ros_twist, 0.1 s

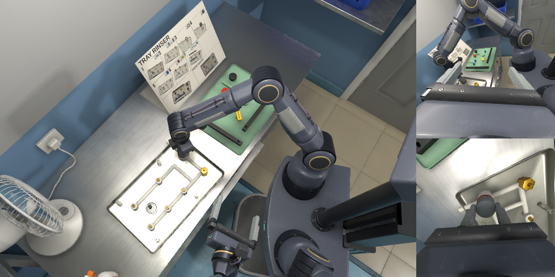R 551 -154 91, -1 0 -100, -66 75 1, 44. L 321 98 376, -9 -94 -34, -92 21 -34, 110. Camera 390 261 1217, 6 -39 -92, -98 -20 2

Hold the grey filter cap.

right_twist: {linear: {x: -0.001, y: 0.000, z: 0.000}, angular: {x: -0.05, y: -0.03, z: -1.79}}
right_gripper: {position: 0.034}
left_twist: {linear: {x: 0.000, y: 0.000, z: 0.000}, angular: {x: 0.00, y: 0.00, z: 0.00}}
left_gripper: {position: 0.110}
